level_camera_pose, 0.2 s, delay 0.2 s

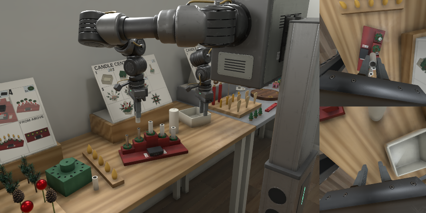R 218 540 1315, 0 100 0, -34 0 94, 32. L -103 449 1087, 0 100 0, -33 0 94, 19. Base. Camera 1432, -1 36 93, 100 2 0
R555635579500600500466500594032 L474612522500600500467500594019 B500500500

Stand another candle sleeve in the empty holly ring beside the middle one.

L475613527500600500467500594000
